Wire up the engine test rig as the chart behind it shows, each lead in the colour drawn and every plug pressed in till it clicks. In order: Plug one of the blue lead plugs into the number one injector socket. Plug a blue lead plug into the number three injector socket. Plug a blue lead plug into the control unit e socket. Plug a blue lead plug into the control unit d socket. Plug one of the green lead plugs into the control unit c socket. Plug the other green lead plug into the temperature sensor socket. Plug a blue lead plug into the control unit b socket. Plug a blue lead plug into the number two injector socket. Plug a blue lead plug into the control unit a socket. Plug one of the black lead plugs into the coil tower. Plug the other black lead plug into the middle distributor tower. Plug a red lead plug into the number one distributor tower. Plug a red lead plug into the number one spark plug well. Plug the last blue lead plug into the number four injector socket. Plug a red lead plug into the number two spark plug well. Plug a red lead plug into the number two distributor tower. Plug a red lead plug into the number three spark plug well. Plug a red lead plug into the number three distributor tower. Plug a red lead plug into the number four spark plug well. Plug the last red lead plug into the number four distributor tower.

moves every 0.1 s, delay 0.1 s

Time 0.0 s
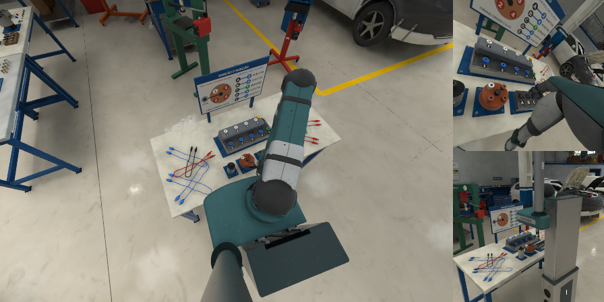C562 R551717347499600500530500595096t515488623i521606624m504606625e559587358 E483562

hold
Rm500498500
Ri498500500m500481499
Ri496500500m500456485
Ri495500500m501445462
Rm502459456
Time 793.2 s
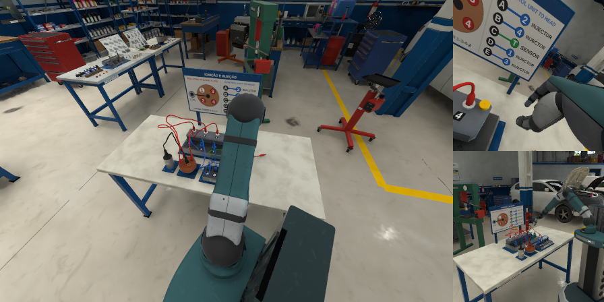C545 R537655451491596526543480588014t515526625i515567626m507543574e516554345 E443546

R508507494498489485500
R508507495498489486500
R508507495497489486500
R508508495497489485500
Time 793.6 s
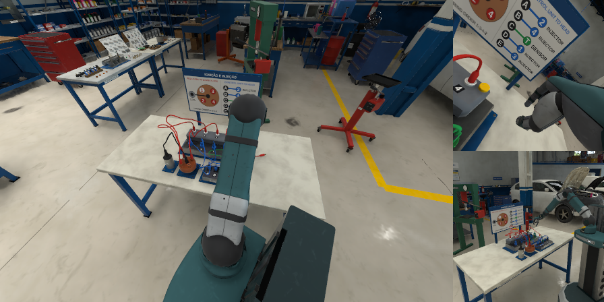C545 R541658448507597523524476594014t515526625i515567626m507543574e517555345 E443546

R508508495497489485500
R508508495497489486500
R508508494497489485500
R508508494497489485500
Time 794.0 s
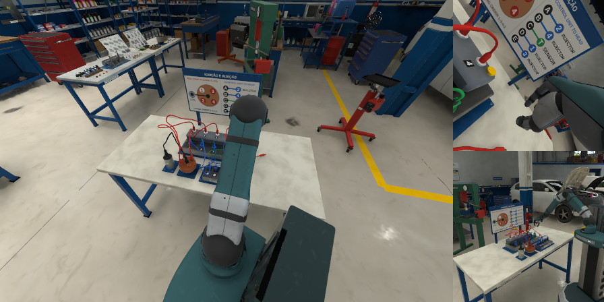C545 R545661446524595521504478597014t515526625i515567626m507543574e517556346 E443546

R509508494496489485500
R509509494496490486500
R510515493497490486500
R510522492497490485500
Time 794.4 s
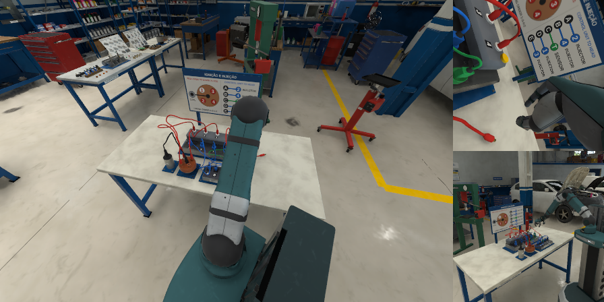C545 R549665444542588522482485597014t515526625i515567626m507543574e519558347 E443546

R511530490497490486500
R511536490497491487500
R511539489497492487500
R511537489497492488500
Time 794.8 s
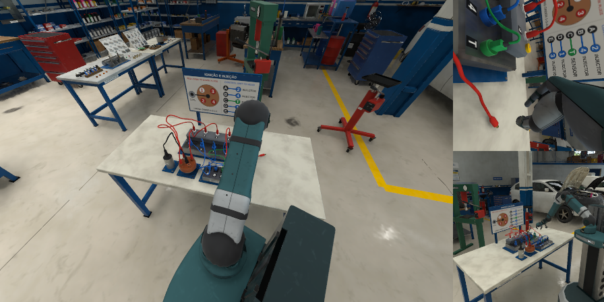C545 R554678440556579524467494594014t515526625i515567626m507543574e522565352 E443546

R508524492498495492500
hold
hold
hold
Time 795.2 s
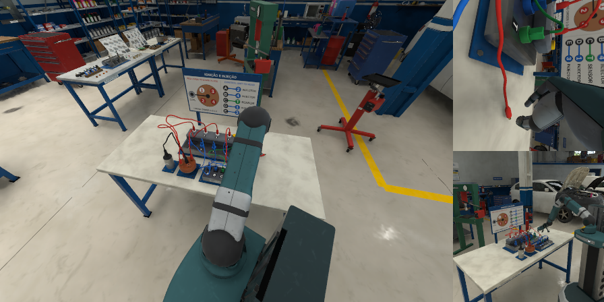C545 R557686437562574526461500592014t515526625i515567626m507543574e524569354 E443546

R510512508500501500500
R519523515500502500500
R519527515500502500500
R513523510500502500500
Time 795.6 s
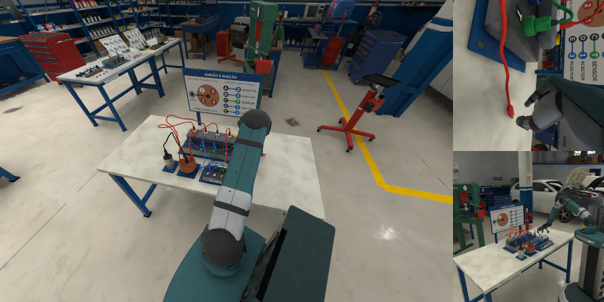C545 R561690440562574525463500593014t515526625i515567626m507543574e526574357 E443546

R507518505
R503515503
R501512502
R501509500
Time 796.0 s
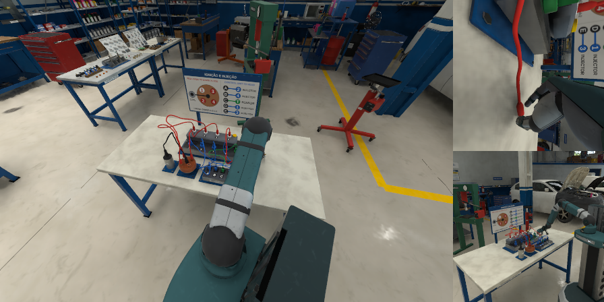C545 R565699443562575524464500593014t515526625i515567626m507543574e528583360 E443546

R500505500
R500502500
Ri500499500
hold
Rt501506500i500494500
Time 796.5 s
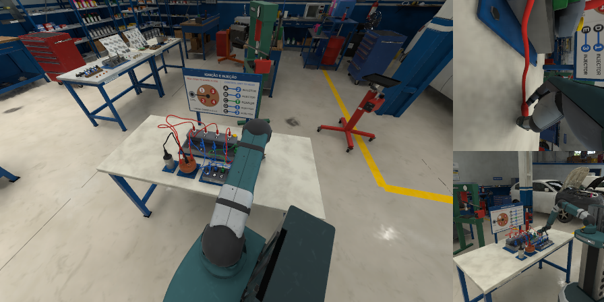C545 R565700443563574524464500593014t514527625i515567626m507543574e529584361 E443546

hold
Rt501507500i501493500
Rt501506499i501492499
Rt501506499i501491499
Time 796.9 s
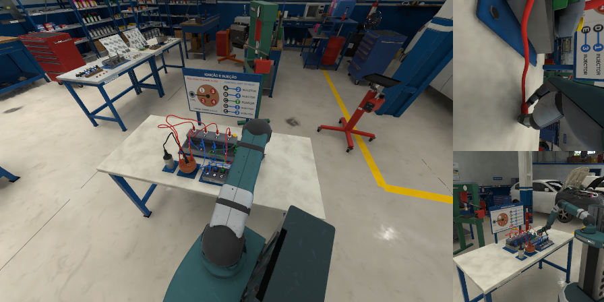C545 R565700443563574524464500593005t515533625i515563626m507543574e529584361 E443546

Rt500505499i501491499
Rt501505499i502492498
Rt501511497i502487495m500500497
Rt502516494i503482492
